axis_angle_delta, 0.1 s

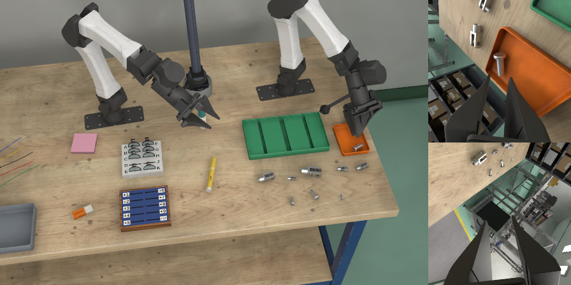R 322 -8 214, 57 64 -51, -24 72 65, 34. L 332 447 49, 62 17 -77, -76 -11 -64, 26. Camera 1292 -172 1394, -60 10 -79, 20 98 -2

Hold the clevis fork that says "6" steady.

right position: 0.0 0.0 0.0; rotation: 0.68 -0.72 0.13 0.2
left position: 2.3 -1.0 3.4; rotation: 0.90 0.29 -0.32 6.1; gripper: 3.4
